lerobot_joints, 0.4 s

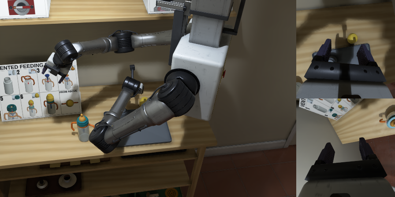R joints 73 -4 -66 74 -145 98 146, 620 100 387, 52 -5 -85, -85 -14 -51, 70. L joints 44 10 -86 108 -148 53 15, 335 -178 180, 15 -71 -69, -98 -18 -3, 73. Torso joints 536. Base. Camera -95 1052 1253, 21 -72 -66, -95 -32 5
{"right_j1.pos": 73.0, "right_j2.pos": -4.4, "right_j3.pos": -66.4, "right_j4.pos": 73.6, "right_j5.pos": -145.1, "right_j6.pos": 98.2, "right_j7.pos": 146.1, "right_grip.pos": 74, "left_j1.pos": 43.7, "left_j2.pos": 10.3, "left_j3.pos": -85.9, "left_j4.pos": 107.7, "left_j5.pos": -147.9, "left_j6.pos": 53.4, "left_j7.pos": 15.1, "left_grip.pos": 78, "t1.pos": 536.0, "forward.pos": 0.0, "left.pos": 0.0, "turn_left.pos": 0.0}

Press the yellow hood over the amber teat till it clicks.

{"right_j1.pos": 73.1, "right_j2.pos": -4.4, "right_j3.pos": -66.3, "right_j4.pos": 73.5, "right_j5.pos": -145.1, "right_j6.pos": 98.2, "right_j7.pos": 146.0, "right_grip.pos": 74, "left_j1.pos": 41.5, "left_j2.pos": -1.8, "left_j3.pos": -91.9, "left_j4.pos": 90.1, "left_j5.pos": -145.9, "left_j6.pos": 52.5, "left_j7.pos": 11.7, "left_grip.pos": 78, "t1.pos": 536.1, "forward.pos": 0.0, "left.pos": -0.1, "turn_left.pos": 0.0}
